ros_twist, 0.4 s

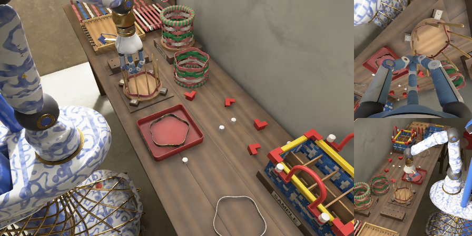R 388 110 176, -1 0 -100, 92 40 -1, 0, tips 0 -8 147, 6 3 147, -7 2 147. Base. Camera 195 -593 757, 29 56 -77, 88 -48 -1

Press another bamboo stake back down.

twist: {linear: {x: 0.000, y: -0.003, z: -0.024}, angular: {x: 0.00, y: 0.00, z: 0.00}}
gripper: {position: 0.000}
thumb: {thumb_x: 0.000, thumb_y: 0.000, thumb_z: 0.000}
index: {index_x: 0.000, index_y: 0.000, index_z: 0.000}
middle: {middle_x: 0.000, middle_y: 0.000, middle_z: 0.000}
cmd_vel: {linear: {x: 0.000, y: 0.000}, angular: {z: 0.000}}
